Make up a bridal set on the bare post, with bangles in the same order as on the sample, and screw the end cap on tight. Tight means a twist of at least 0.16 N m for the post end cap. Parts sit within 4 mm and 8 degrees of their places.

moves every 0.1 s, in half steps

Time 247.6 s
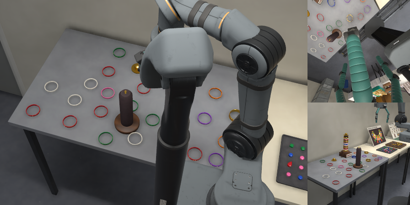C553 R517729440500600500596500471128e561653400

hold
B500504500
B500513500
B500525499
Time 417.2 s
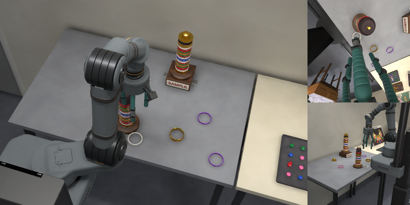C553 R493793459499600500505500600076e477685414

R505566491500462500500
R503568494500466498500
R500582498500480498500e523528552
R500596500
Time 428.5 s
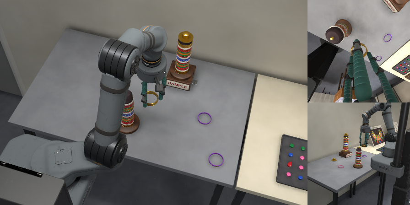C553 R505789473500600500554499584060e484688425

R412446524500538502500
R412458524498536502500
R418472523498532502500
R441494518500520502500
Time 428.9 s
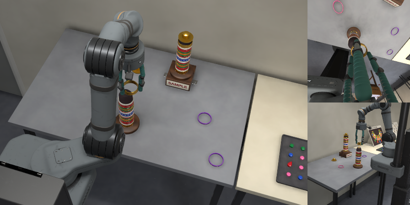C553 R487781478500600500573500568060e475685424

R466508509500508502500
R487510504
hold
hold
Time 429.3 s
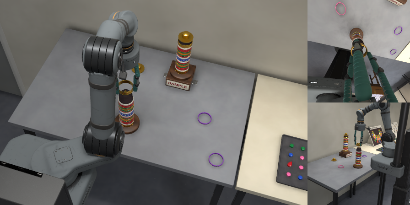C553 R484783479500600500574500567060e474685425

hold
R500516500
R500534500
R500546500
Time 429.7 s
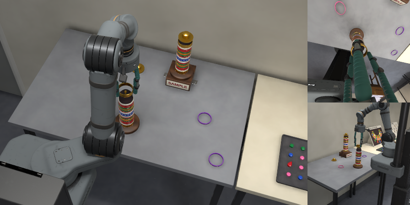C553 R484787479500600500574500567060e474686427

R500548500
R500542500
R500532500502500500516
R500518500
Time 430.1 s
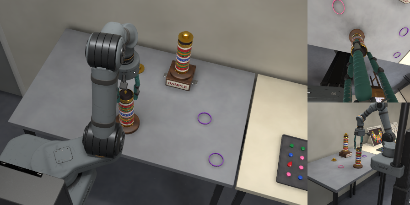C553 R484796479499600500574500567061e475687431

R500508500
hold
hold
R500500500
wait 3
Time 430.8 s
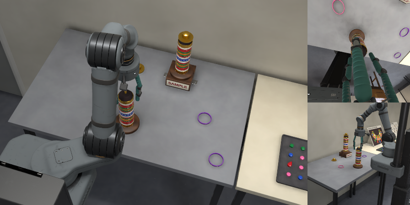C553 R484796479499600500574500567076e476688431

R500482500500500500476
R500460500
R501434508
R503422523
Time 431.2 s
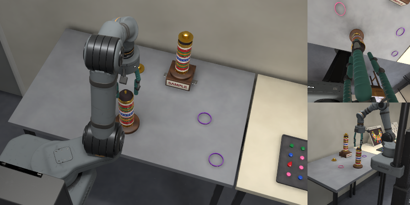C553 R484786480499600501574500567060e475686428

R507438551
R509470578500500498500
R513504595
R514528599e512538590
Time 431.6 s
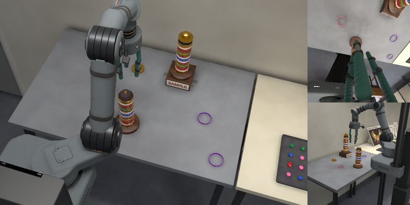C553 R486781496500600501574500567052e475688438

R515544597502500498500
R515552595504500499500
R513558593
R513562591504500499500
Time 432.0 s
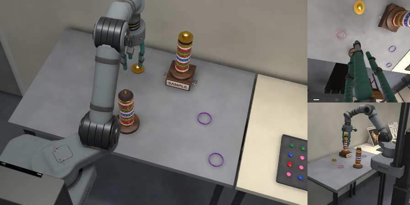C553 R489793516500600501574499567052e477699458

R514564589
R512566585
R512570585506500497500
R512572585
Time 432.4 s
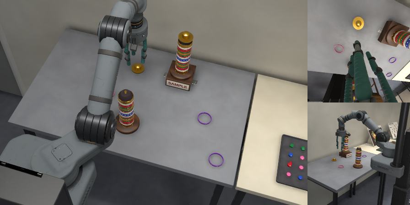C553 R492807534501600502574498567052e477713476

R513572581
R511574578
R510574572504500499500
R509568564
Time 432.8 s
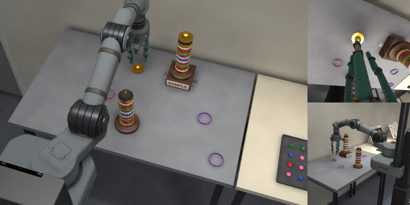C553 R494821548501600503575498567052e477734490

R508552544
R505536525
R505518511
hold
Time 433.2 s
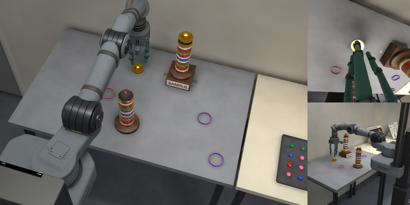C553 R495829554501600504574497567052e475746495

hold
hold
R498510500
R499524496
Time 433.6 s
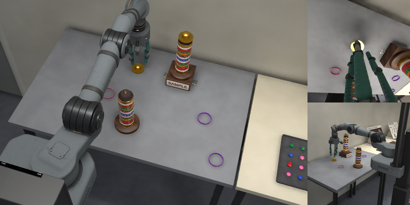C553 R495830553501600504574496567052e475746495

R499538496
R498546498498500502500
R498540500
R498526502500500500466
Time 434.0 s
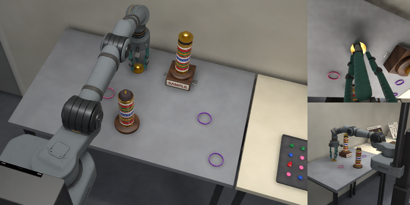C553 R494839553501600503574498567052e475752496

R500514502
R502506500
hold
R500502500
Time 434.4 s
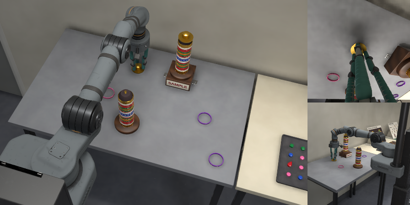C553 R494840553501600503574497567030e475753496

hold
hold
hold
hold
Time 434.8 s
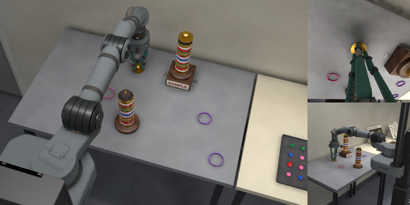C553 R494840553501600503574497567029e475753496

R499498496
R497496492
R497498490
R497502490
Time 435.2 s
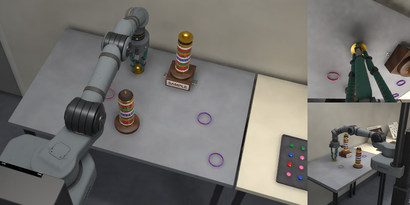C553 R494840551501600504574497567029e476749495

hold
hold
hold
R500500500500500500517
R500498500
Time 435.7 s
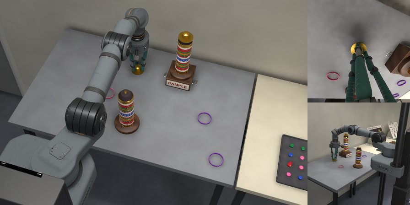C553 R494840551501600503574497567029e476748495

R500498500496498501500
R500500500494500503484
R498504502496500501500
hold
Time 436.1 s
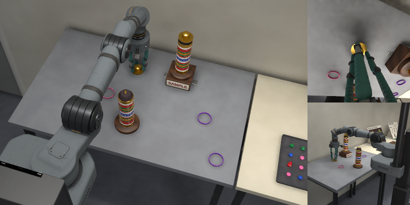C553 R494840551500600500574500567040e475753496

hold
hold
hold
hold
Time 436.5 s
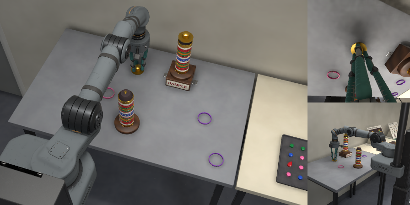C553 R494840551500600500574500567029e475753496

hold
hold
R500482498500496500500
R499460494500490500500
R497436479500478500500
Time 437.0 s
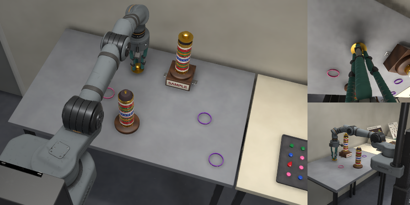C553 R494836551500600501572499570028e475749495

R496424459500468500500e515404464
R494422445498464502500
R493428434498462502500
R489434432498460502500
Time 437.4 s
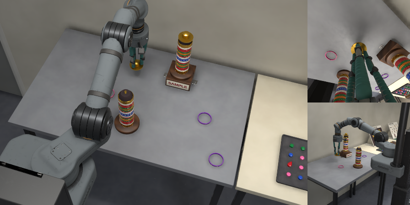C553 R493820540500600501552499586028e478727485

R490436430498460502500
R490436428498462502500
R490440426496462501500
R490442424496462499500
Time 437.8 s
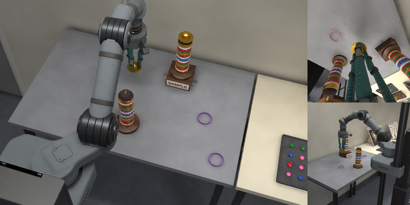C553 R490807525500600501525499597028e478710471

R490444424498460500500
R489444422498460502500
R489446422496462501500
R489450422496462501500
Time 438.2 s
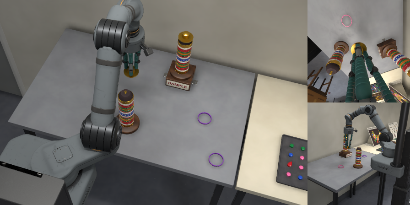C553 R488794509500600501495499600028e477698454

R489452422496462499500
R489452420498460500500
R489454418498460502500
R491462418498464502500
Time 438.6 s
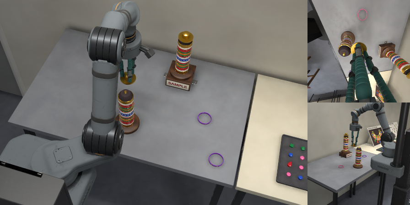C553 R486784492500600501467499594028e476689436

R492472426498468500500
R494488445496478499500
R495502465
R496508485498498502500
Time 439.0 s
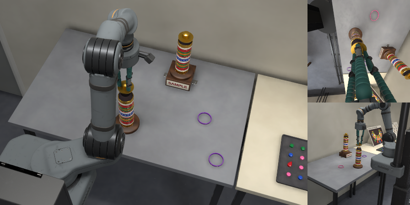C553 R484781479500600500452500588028e475686425

hold
hold
hold
R502510500
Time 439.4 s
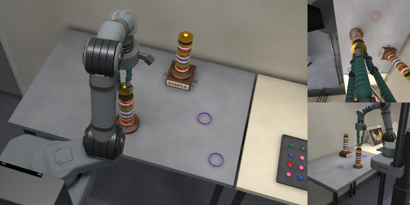C553 R484782478500600500452500588028e475686424

R502518500
R500520500
R500516500
R500512500
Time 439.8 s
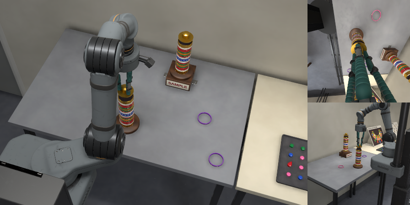C553 R484785479500600500452500588028e475686426

R500508500
R500504500
hold
hold
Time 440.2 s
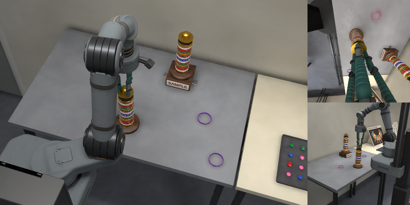C553 R484786479500600500452500588028e475686426

R500502500498524500500
R500502500498552500500
R500502500500578500500
R500502500500594500500e504504501
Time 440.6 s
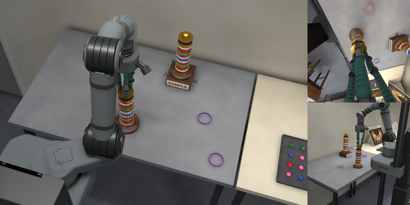C553 R484786478500600500484500599028e475686426

R500502500498602500500
R500502500500604500500
R500502500500604502500
R500502500500604502500
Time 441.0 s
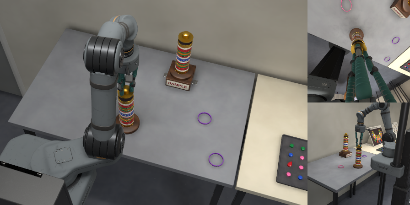C553 R484786478500600500565500576028e475686426

R500502502500604500500
R500502502500604500500
R500502502500604502500
R500502502500604502500
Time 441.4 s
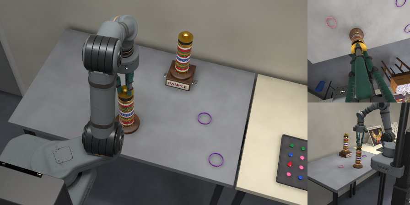C553 R484786478500600500600500508028e474685427

R500502502500604500500
R500502502500604500500
R502502502500604500500
R502502502500604500500
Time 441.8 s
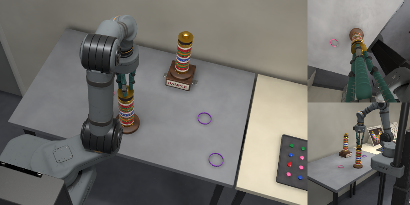C553 R484786478500600500577500436028e473685427

R502504502500604500500
R502504502500604500500e500502502
R502504502500604500500
R502504502500604500500
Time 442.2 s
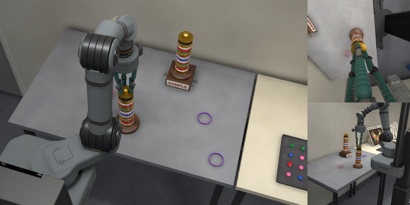C553 R484787478500600500509500400028e472685427

R502504502500604500500
R502504502500604500500
R502504502500604500500
R502504502500604500500
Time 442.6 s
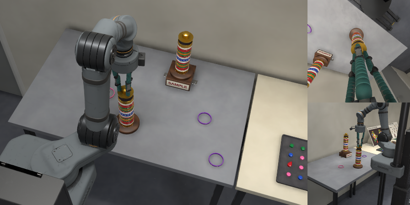C553 R484787478501600500437500423028e470684428

R502504502500604500500
R502504502500604500500
R502504502500604500500e495500505
R502504502500598500514
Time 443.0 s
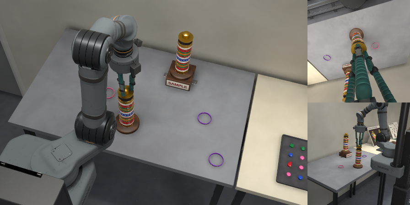C553 R484787478500600500401500489028e468684429

R502504502500574500510
R502504502500548500500
R500500500500522500500
R498498498500506500500
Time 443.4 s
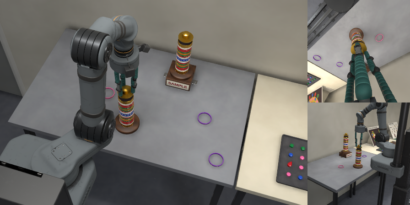C553 R484787479500600500402500520038e467684430

hold
hold
hold
hold
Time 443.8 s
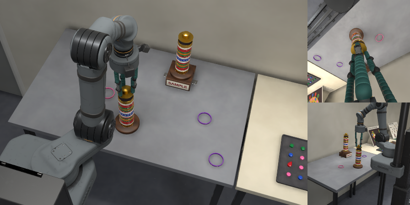C553 R484787479500600500402500520039e467684430

R500500500500476500500
R502500500500448500500
R502500500500420500500
R500500500500400500500
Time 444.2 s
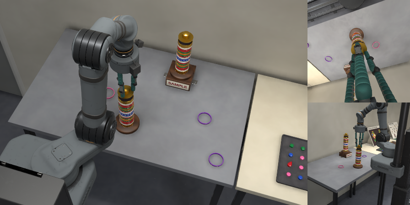C553 R484787479500600500403500475038e468684430

R500500500500390500500
R500500500500390500500
R500500500500390500500
R500500500502390500500
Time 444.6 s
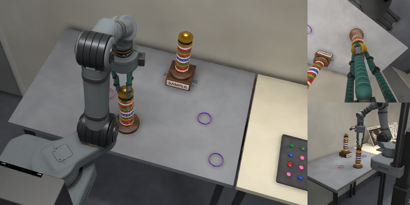C553 R484787479501600500453500412038e470684429

R500500500502390502500
R500500500500390502500
R500500500500390500500
R500500500500390500500
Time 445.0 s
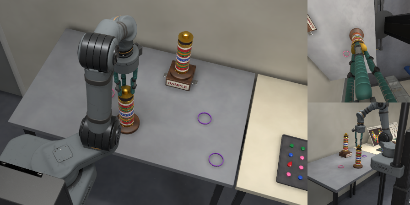C553 R484787479501600500533500406038e471685428

R500498500500388500500
R502500500500388500500
R500500500500390500500
R500500500500390502500
